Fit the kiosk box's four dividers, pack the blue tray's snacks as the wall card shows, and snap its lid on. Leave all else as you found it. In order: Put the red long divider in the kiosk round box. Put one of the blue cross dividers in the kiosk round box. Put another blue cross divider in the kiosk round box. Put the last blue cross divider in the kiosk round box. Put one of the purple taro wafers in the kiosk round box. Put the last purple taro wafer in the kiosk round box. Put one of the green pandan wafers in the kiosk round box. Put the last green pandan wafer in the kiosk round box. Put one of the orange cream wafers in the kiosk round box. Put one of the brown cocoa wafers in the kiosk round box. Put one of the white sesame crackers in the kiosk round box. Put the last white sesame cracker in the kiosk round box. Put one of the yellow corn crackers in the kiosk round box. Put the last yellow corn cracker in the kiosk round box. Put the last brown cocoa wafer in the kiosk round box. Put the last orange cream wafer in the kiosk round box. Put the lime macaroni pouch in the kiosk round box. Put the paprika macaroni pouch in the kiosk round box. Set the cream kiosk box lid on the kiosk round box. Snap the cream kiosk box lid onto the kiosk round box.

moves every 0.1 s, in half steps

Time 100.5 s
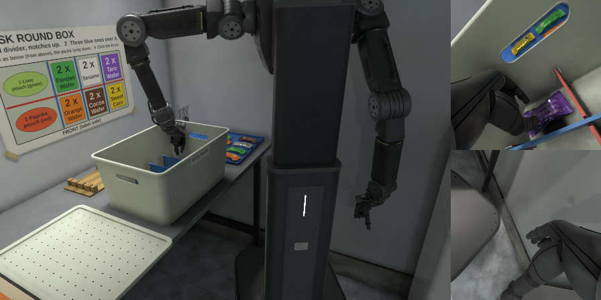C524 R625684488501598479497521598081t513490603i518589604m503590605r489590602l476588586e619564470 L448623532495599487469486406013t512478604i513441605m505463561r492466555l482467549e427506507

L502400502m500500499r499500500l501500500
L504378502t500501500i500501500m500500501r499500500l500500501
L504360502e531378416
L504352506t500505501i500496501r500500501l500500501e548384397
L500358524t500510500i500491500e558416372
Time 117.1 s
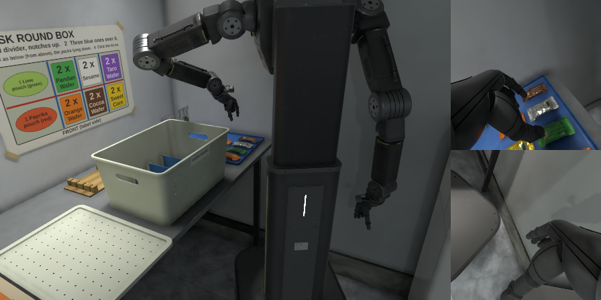C524 R625684488501598479496521598081t513490603i518589604m503590605r489590602l476588586e619564470 L506605574521597488456498410034t513493604i513428605m506464563r492466556l482467550e431525520

L510644501502504494500
L502608498
hold
hold
hold
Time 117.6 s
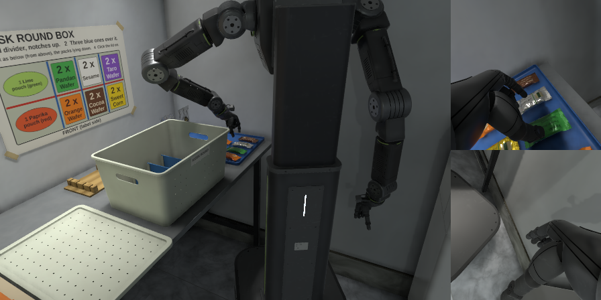C524 R625684488501598479496521598081t513490603i518589604m503590605r489590602l476588586e619564470 L507622574523596488455500411034t513493604i513428605m506464563r492466556l482467550e437538522

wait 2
L500500500
L500508500t500499500i500501500
L502544502500504500500
L504586504500508500500
L504604504500510500500
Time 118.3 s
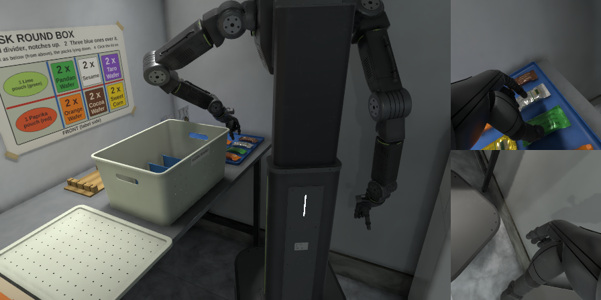C524 R625684488501598479496521598081t513490603i518589604m503590605r489590602l476588586e619564470 L507627574523596487454500411033t513492604i513429605m506464563r492466556l482467550e438541523

L504598502
L502578500
L502558500
L500536500502500502500
hold
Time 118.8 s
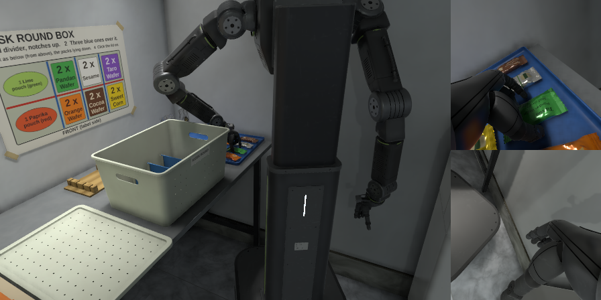C524 R625684488501598479496521598081t513490603i518589604m503590605r489590602l476588586e619564470 L507643574523596487451500413033t513492604i513429605m506464563r492466556l482467550e445549526

L500506500
Lt500497500i500503500
Lt500492500i500509500
Lt500488500i500513500
Li500511500
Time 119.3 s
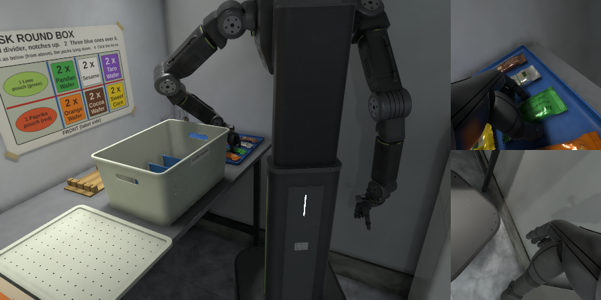C524 R625684488501598479496521598081t513490603i518589604m503590605r489590602l476588586e619564470 L507643574522597487451500413025t513488605i513437605m506464563r492466556l482467550e445549525

Lt499490500i499504500
Lt499499500i500502500
Lt499496499i500505499m500500498r500500498l500500498
Lt499496499m500500497
L500500500i500505499r500500497l500500498
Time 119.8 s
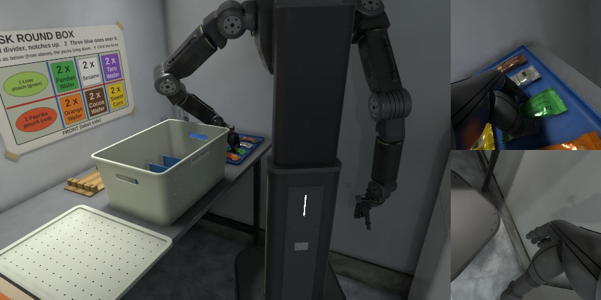C524 R625684488501598479496521598081t513490603i518589604m503590605r489590602l476588586e619564470 L507643574522597487451500413017t514483604i513444605m506464561r492466554l482467549e445549525

L500486500t499496499m500500497l500500498
L500466500i500503500r500500498
L502438500t500497500l500499498
L502422500t500497500e466452498
L502434500t500497500i500503499m500500499r500499499
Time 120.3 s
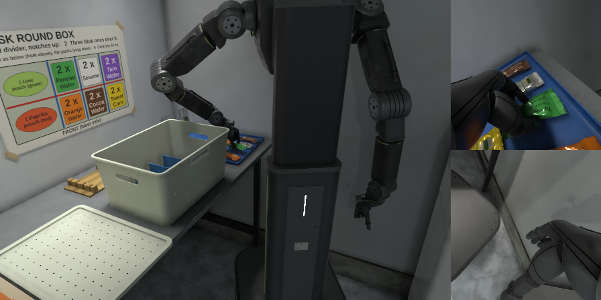C524 R625684488501598479496521598081t513490603i518589604m503590605r489590602l476588586e619564470 L507636574522597488451500413012t513480604i513447605m506464558r492466552l482466546e442545524

Lt500496499i501504499
Lt500497500
hold
hold
Li500501500m500500501
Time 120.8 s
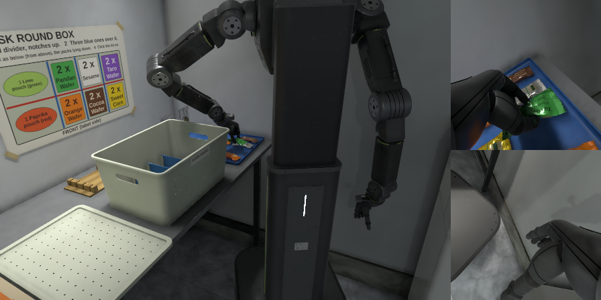C524 R625684488501598479496521598081t513490603i518589604m503590605r489590602l476588586e619564470 L507631574522597487451500413009t513478604i514449604m506464557r492465551l482466546e440542525

Lt500499500r500501501l500501501
L500476500i500500501m500500502
L500434500r500501502l500501502
L500392500500498502500m500500502
L502366500500498504500i500502500
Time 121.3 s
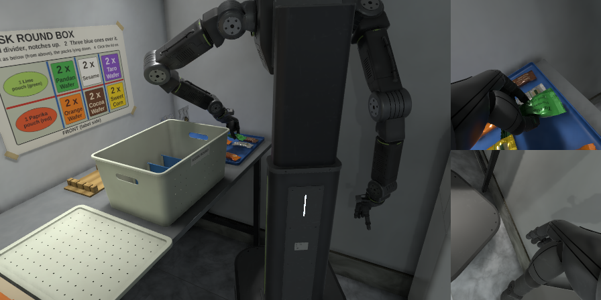C524 R625684488501598479496521598081t513490603i518589604m503590605r489590602l476588586e619564470 L507623574522597488451500413009t513478604i513448606m506464559r492466553l482467548e437538524

L500358496502496504500r500500501
L494356494502496506500m499500501l501500501
L477360489502496506500i500502499
L457368485502494506500t500498500
L431386478502494508500m500500501r500500501
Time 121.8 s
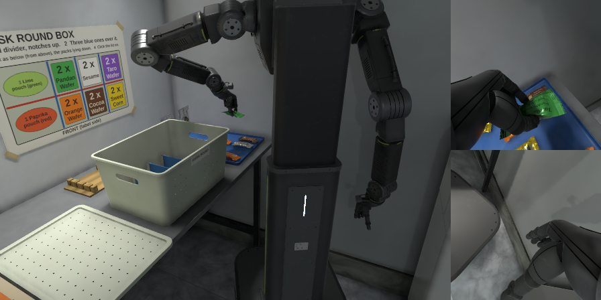C524 R625684488501598479496521598081t513490603i518589604m503590605r489590602l476588586e619564470 L504596573519598490454500411009t513478604i513449605m505464561r492466554l483467549e430520519

L406412470502494508500i500501500
L388438465502494508500
L373462462502496506500
L367480458502496506500
L363492459502494506500
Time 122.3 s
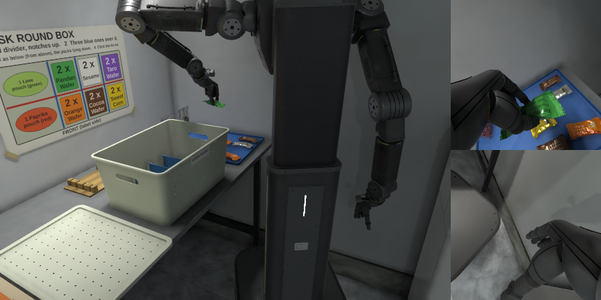C524 R625684488501598479496521598081t513490603i518589604m503590605r489590602l476588586e619564470 L482583567514599493457500410008t513477605i513449605m505464561r492466555l483467549e428492507

L365496454502494508500
L366498448502494508500
L374498436502496508500
L381498423502496508500
L394498408502494508500
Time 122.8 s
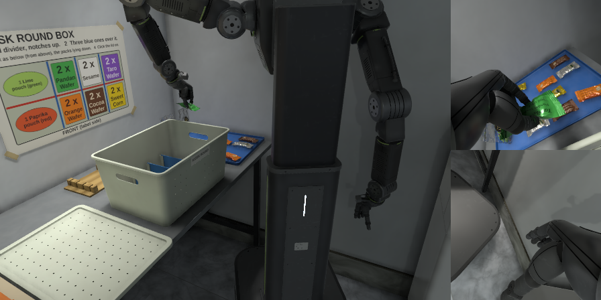C524 R625684488501598479496521598081t513490603i518589604m503590605r489590602l476588586e619564470 L456583556510599496460500408008t513477605i513449605m505464561r492466555l483467549e432475503

L407500394502494508500
L422500383502494508500
L438500372
L448498367500496506500
L455498365500496506500
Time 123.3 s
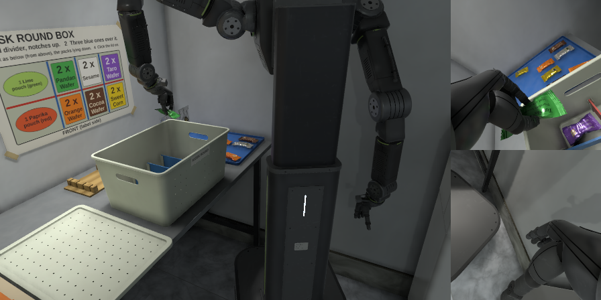C524 R625684488501598479497521598081t513490603i518589604m503590605r489590602l476588586e619564470 L439583534506600498464501407008t513477605i513449605m505464561r492466555l483467549e436469495

L459500364501494508500
L461500362
L461500362500496506500
L461500362500496506500
L469500384500496506500
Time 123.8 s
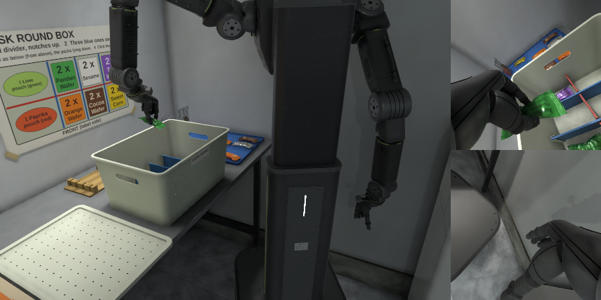C524 R625684488501598479496521598081t513490603i518589604m503590605r489590602l476588586e619564470 L431583506502600500467501406008t513477605i513449605m505464561r492466555l483467549e439469488

L481500425
hold
hold
hold
hold
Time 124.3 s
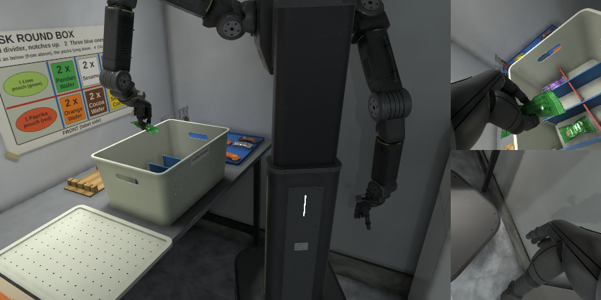C524 R625684488501598479496521598081t513490603i518589604m503590605r489590602l476588586e619564470 L428583497500600500468500405008t513477605i513449605m505464561r492466555l483467549e439470486

L502542502
L502584502
L502622504
L502634504e454626529
L500636506e447642585
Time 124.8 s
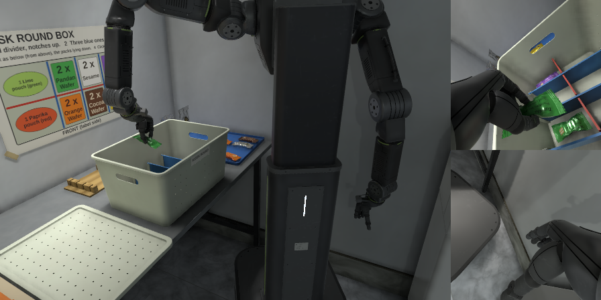C524 R625684488501598479496521598081t513490603i518589604m503590605r489590602l476588586e619564470 L428598497501600501468501405008t513477605i513449605m505464561r492466555l483467549e433484487

L500634504
L500628504
L502620502
L506604500498500504500e512634563
L510590495e520608533
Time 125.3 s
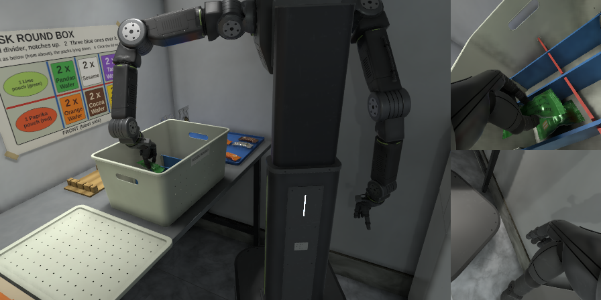C524 R625684488501598479496521598081t513490603i518589604m503590605r489590602l476588586e619564470 L428623497501600501468501405008t513477605i513449605m505464561r492466555l483467549e428515509

L512578495e521586509
L510568495e520572497
L508548498t500501500i500499500e516548495
Lt500503500i500494500m500500501l500500501
L502508500t500505500i500491500r499500501
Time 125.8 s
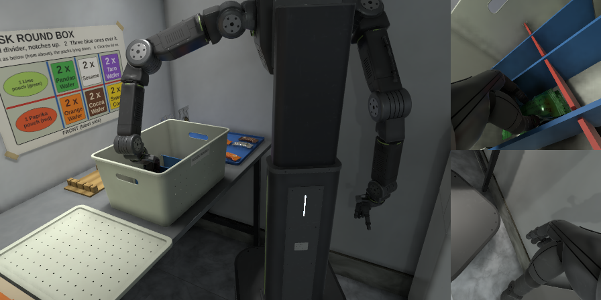C524 R625684488501598479496521598081t513490603i518589604m503590605r489590602l476588586e619564470 L429635496500600500468500405010t513478605i513447606m505464562r492466555l483467549e432529510

Li499491500
Lr500500501
hold
hold
hold
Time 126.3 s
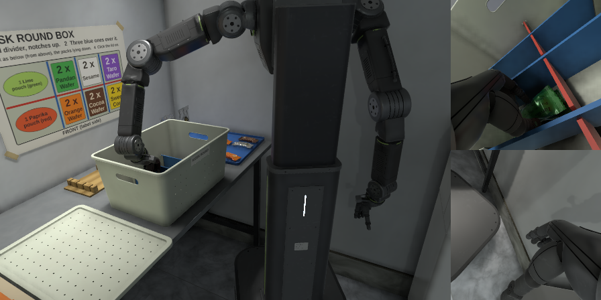C524 R625684488501598479496521598081t513490603i518589604m503590605r489590602l476588586e619564470 L429636496500600500468500405018t513482605i513439606m505464562r492466556l482467550e432529510

Lt500501500
hold
hold
Lt499502500
hold
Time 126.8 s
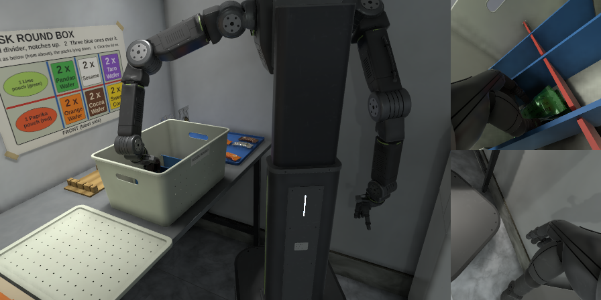C524 R625684488501598479496521598081t513490603i518589604m503590605r489590602l476588586e619564470 L429636496500600500468500405018t513482605i513439606m505464562r492466556l482467550e432529510

L500498500
hold
hold
L502478498t500498500i500503500
L502452498t500497499i500504499m500500499r500500499
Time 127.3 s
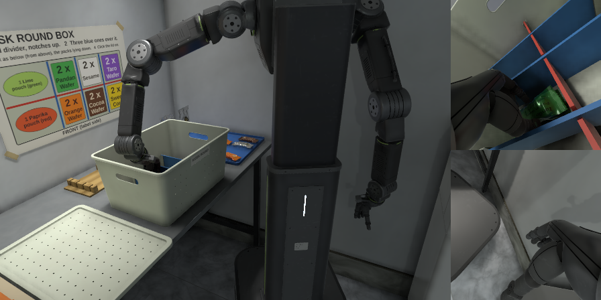C524 R625684488501598479497521598081t513490603i518589604m503590605r489590602l476588586e619564470 L429635496500600500468500405018t512482604i513439606m505464562r492466556l482467550e432528510

L502414498t500497499i500504499m500500498r500500498l500500499e474400476
L502382502t500497500i500503500l500500498
L500360504t500498500i500502500m500500498r500500498
L502350506t500501500i500499500m500500502r500500501l500500501
L502348506t500501500i500499500m500500502
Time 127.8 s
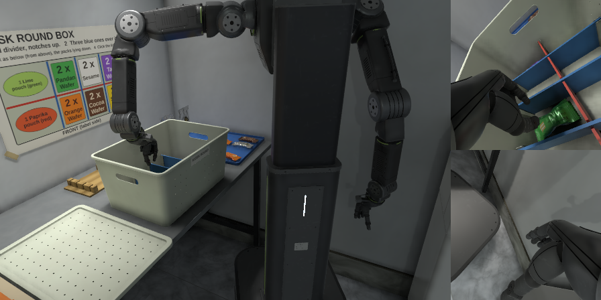C524 R625684488501598479496521598081t513490603i518589604m503590605r489590602l476588586e619564470 L429614496499600499468499405012t513478604i513443605m505464560r492466554l482467548e427503505

L504348508t500504500i500496500e517348489
L511356521t500509500i500491500
L525370543500502496500t500513500i500487500
L543406575499504492500
L559444605499504492500
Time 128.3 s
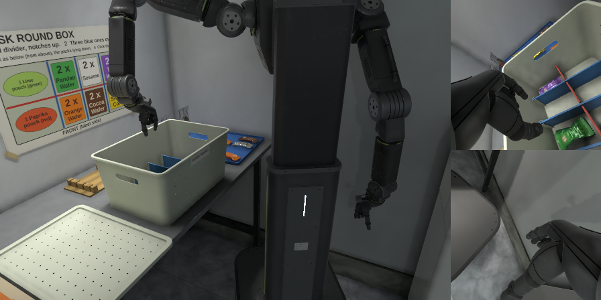C524 R625684488501598479496521598081t513490603i518589604m503590605r489590602l476588586e619564470 L432587501500600499468499405031t512490604i513430605m505464562r492466555l482467550e433475504

L568474624499504490500
L572490632499504490500
L575494636497504490500
L577496635497506490500
L577496635498506492500
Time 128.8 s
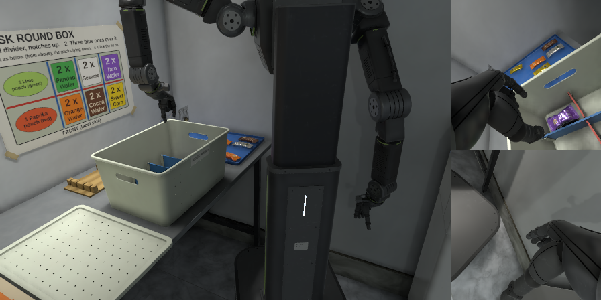C524 R625684488501598479496521598081t513490603i518589604m503590605r489590602l476588586e619564470 L445584525506600497465499406034t512493604i513428605m505464562r492466555l482467550e436467506

L577498633499504492500
L577498633499504492500
L574498632499504492500
L572502626498504492500
L568508620498504492500e468598474
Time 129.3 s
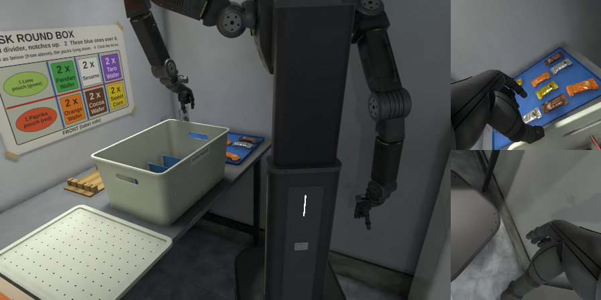C524 R625684488501598479496521598081t513490603i518589604m503590605r489590602l476588586e619564470 L460585551510599495462499407034t512493604i513428605m505464562r492466555l482467550e433474506

L567518616498504492500e466628474
L568530620499506492500e470646508
L566546620499506492500e477642550
L564562620498506494500
L561578614498504494500
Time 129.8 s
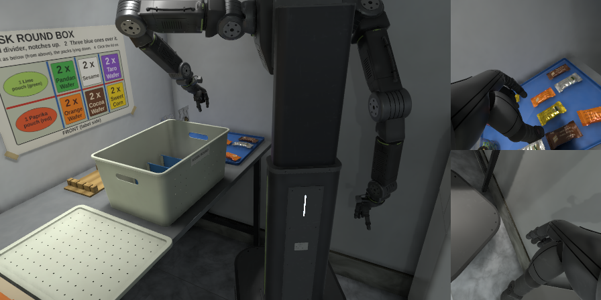C524 R625684488501598479496521598081t513490603i518589604m503590605r489590602l476588586e619564470 L473592574516598492459500409034t513493604i513428605m505464562r492466555l482467550e427500509

L557590609498504494500
L554598601500504494500
L552604595499504492500
L552606593498502494500
L550608593498502494500
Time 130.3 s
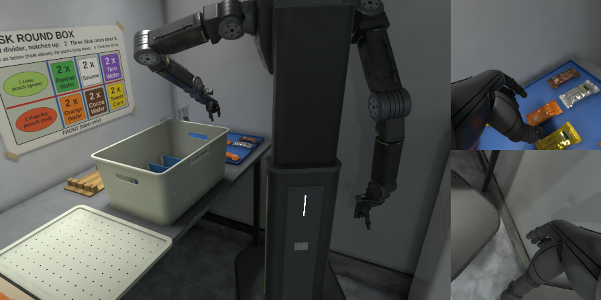C524 R625684488501598479496521598081t513490603i518589604m503590605r489590602l476588586e619564470 L485610594521597489456500410034t513493604i513428605m505464562r492466555l482467550e432525527

L541588576498502496500e555580577
L525556547
L511526519502500500500
L502510504
hold
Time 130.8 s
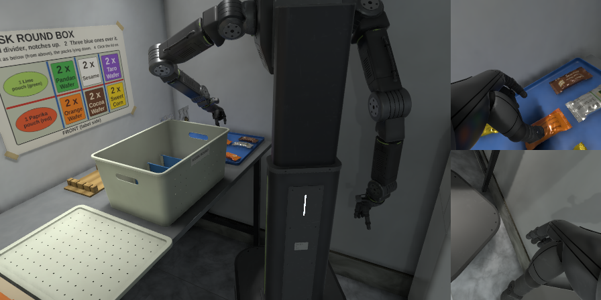C524 R625684488501598479496521598081t513490603i518589604m503590605r489590602l476588586e619564470 L490621603523597488455500411034t513493604i513428605m505464562r492466555l482467550e439535537

hold
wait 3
L500500498
hold
hold
hold
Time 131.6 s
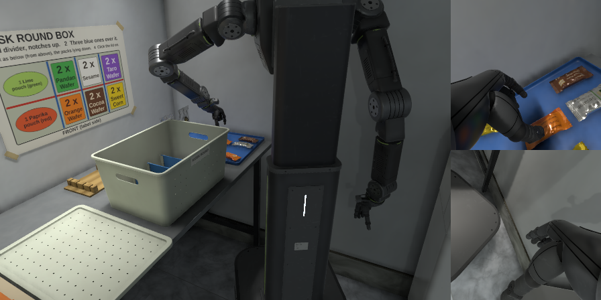C524 R625684488501598479496521598081t513490603i518589604m503590605r489590602l476588586e619564470 L490622603523597488455500411034t513493604i513428605m505464562r492466555l482467550e439535537

L502544498500498500500
L502586496
L502610496
L500602498
L498580498
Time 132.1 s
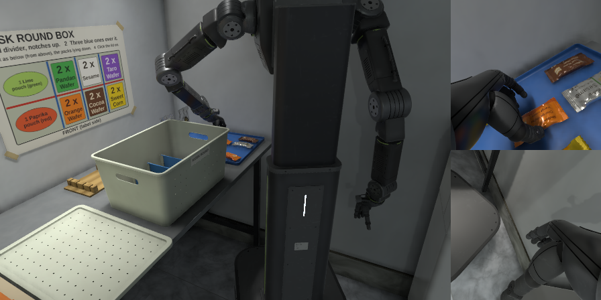C524 R625684488501598479496521598081t513490603i518589604m503590605r489590602l476588586e619564470 L490636603524596488455500410034t513493604i513428605m505464562r492466555l482467550e446545538

L500560498
L500536498
hold
hold
L500502500t500495500i500503500
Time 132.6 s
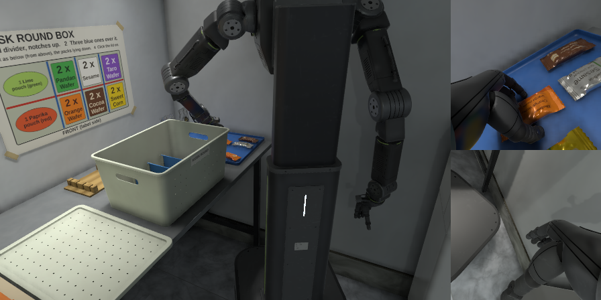C524 R625684488501598479496521598081t513490603i518589604m503590605r489590602l476588586e619564470 L490643602523597488456500410034t513493604i513428605m505464562r492466555l482467550e450551537

L500502500500498500500t500490500i500509500
Lt500486500i500513500
Li500512500
Lt500498500i500502500
Lt499497500i500503500m500500498r500500498l500500498
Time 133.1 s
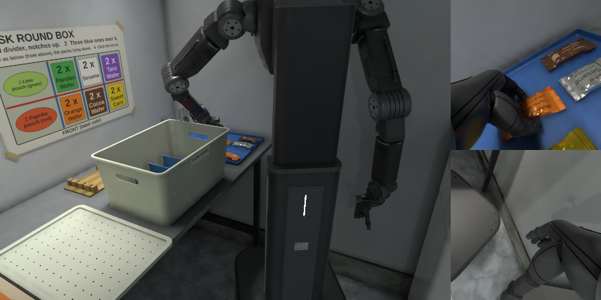C524 R625684488501598479496521598081t513490603i518589604m503590605r489590602l476588586e619564470 L490643603523597489457500410018t513482604i513439605m505464562r492466555l482467550e450551537

Lt499497499i500504499
Lm500500497r500500497
L502500498t499496499l500499498
L502486500m500500498
L502466500t500497500i500502500m500499498r499499499
L500438502
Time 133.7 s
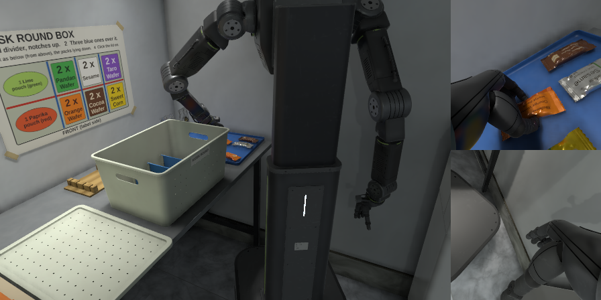C524 R625684488501598479496521598081t513490603i518589604m503590605r489590602l476588586e619564470 L490642603523597489456500410014t512479603i513442605m505464558r492466552l482466547e449550537

L500422500i500502500e455432511
L502434498t500498500i500503500
L502458498t500497500
hold
Lt500497500i500503500
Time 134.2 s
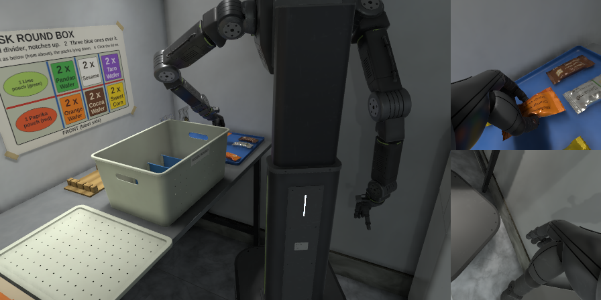C524 R625684488501598479496521598081t513490603i518589604m503590605r489590602l476588586e619564470 L490631603523597489457500410012t513478604i513444605m505463557r491466551l482466547e443540538

Lt500497500
Li500504500
Lt500497500
L500492496t500498500m500500501
L499458488r500500501
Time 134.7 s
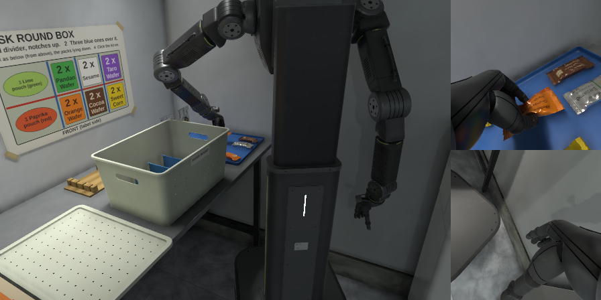C524 R625684488501598479496521598081t513490603i518589604m503590605r489590602l476588586e619564470 L490631603523597489456500410008t513476604i513446605m505463557r491466551l482466547e443540538

L494418474m500500502l501501501
L489390453498498502500m500500502
L486384431m500500502r500500501l501501501
L483386413496496502500i500501500m500500502r500500501l500500501
L480390405496498502500r500500501
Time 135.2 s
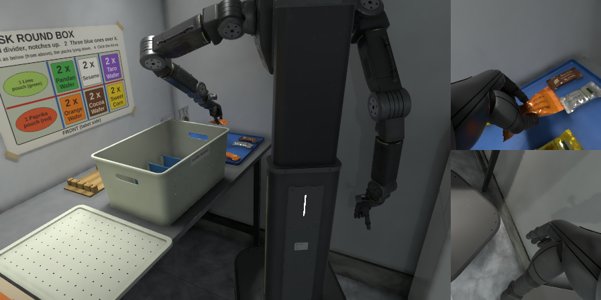C524 R625684488501598479496521598081t513490603i518589604m503590605r489590602l476588586e619564470 L487613594522597489458499409008t513476604i513446605m505463560r491466553l482467548e433526529

L480394399496498502500r500500501l500500501
L480398397496498502500
L477406391494496502500m500500501r500500501
L477414385
L474426379494496502500
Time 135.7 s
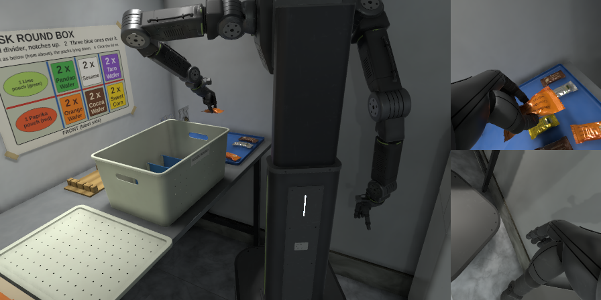C524 R625684488501598479496521598081t513490603i518589604m503590605r489590602l476588586e619564470 L481593573520597487460496408008t513476604i513446606m505463561r491466554l482467549e427504512

L474436373
L472452368494496502500
L471466364494496502500
L469480362
L469490360494496502500
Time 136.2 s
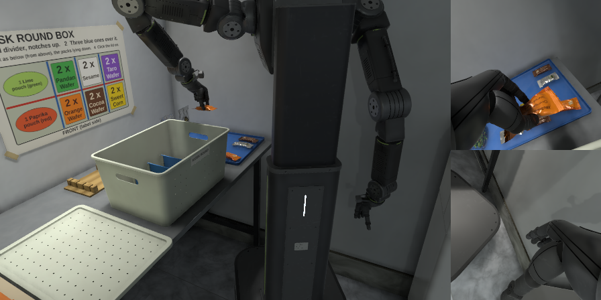C524 R625684488501598479496521598081t513490603i518589604m503590605r489590602l476588586e619564470 L475583548519597486463493407008t513476604i513446606m506463561r491466554l482467549e432481496

L467496360
L467500360494496502500
L467500360494498502500e528442494
L465500360494496504500e524454498
L465500358e516464505
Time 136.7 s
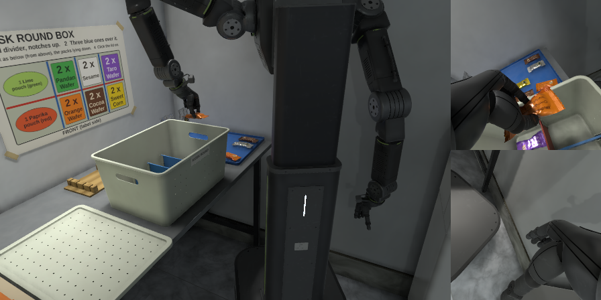C524 R625684488501598479496521598081t513490603i518589604m503590605r489590602l476588586e619564470 L468583520518597484465491407008t513476604i513446606m506463561r491466554l482467549e438468491

L465500358494498504500e512478501
L465500358494498502500e506490498
L465500358494498502500e502500494
L465500358494496502500
L466498366
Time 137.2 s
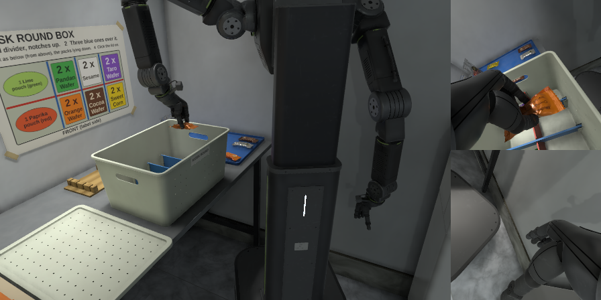C524 R625684488501598479496521598081t513490603i518589604m503590605r489590602l476588586e619564470 L461583493516597482468488406008t513476604i513446606m506463561r491466554l482467549e440466490

L476498401494498502500
L486498443496500502500
hold
hold
hold
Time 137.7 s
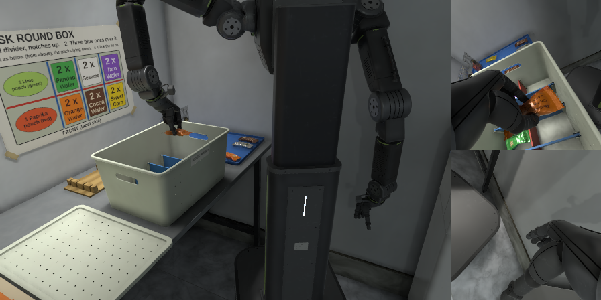C524 R625684488501598479496521598081t513490603i518589604m503590605r489590602l476588586e619564470 L457583480515597481469486406008t513476604i513446606m506463561r491466554l482467549e439468488

hold
hold
hold
L502500506
hold
hold
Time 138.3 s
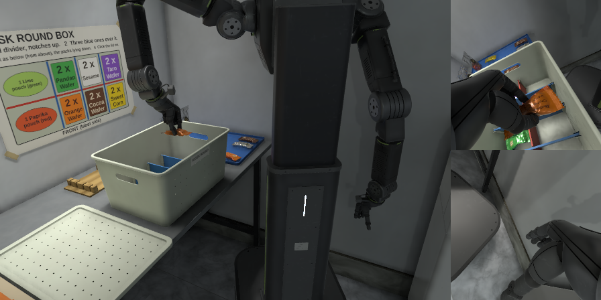C524 R625684488501598479496521598081t513490603i518589604m503590605r489590602l476588586e619564470 L457583480515597481468486406008t513476604i513446606m506463561r491466554l482467549e439468489

hold
hold
L502542502
L502584502
L502622502e445632519
L498634502e435670574
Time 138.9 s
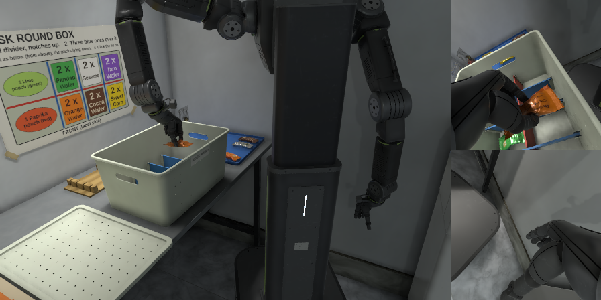C524 R625684488501598479496521598081t513490603i518589604m503590605r489590602l476588586e619564470 L457596480516597481469487406008t513476604i513446606m506463561r491466554l482467549e435478487

L498638502e439692616
L498640504
L502632504e492678589
L502620502e509648556
L502602500e518614525
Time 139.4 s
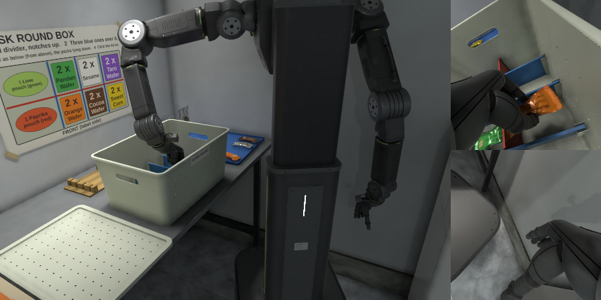C524 R625684488501598479497521598081t513490603i518589604m503590605r489590602l476588586e619564470 L457622481516597481468487406008t513476604i513446606m506463561r491466554l482467549e428514507

L502586500e520588507
L500576502e520570499
L498566504e520558493
L500548502t500501500i500499500l500500501
Lt500504500i500496500m500500501r500500501
